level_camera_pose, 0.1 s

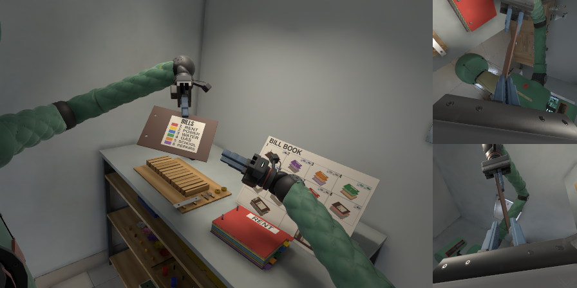R 62 322 737, -91 -27 31, -2 78 62, 25. L -76 236 839, 16 61 -77, 2 -78 -62, 2. Base. Camera 605, 4 36 93, 99 -10 0
R515581434409473531498578562025 L481559460516561423502422438002 B500500500

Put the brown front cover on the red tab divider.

R511579436 L481559460516561423502421438000
